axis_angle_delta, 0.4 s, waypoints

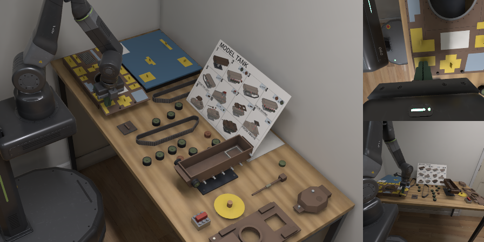R 310 -119 870, 0 21 -98, 100 -1 0, 1. Base. Camera -302 -1422 2102, 44 58 -68, 82 -56 5

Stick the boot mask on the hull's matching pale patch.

position: 0.0 0.1 0.0; rotation: -0.64 -0.77 -0.04 0.1; gripper: 1.7
base: 0.0 0.0 0.0
